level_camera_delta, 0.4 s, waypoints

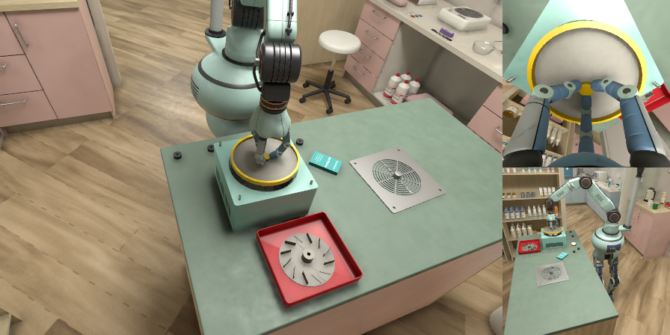R 75 539 540, 0 100 0, 58 0 -82, 18, tips 0 -17 146, 14 8 145, -15 9 146. Base. Camera 1560, 5 74 67, 100 -7 0

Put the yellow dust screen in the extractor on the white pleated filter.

R499520501500500500485t500509496i488494494m513493494 B500500500
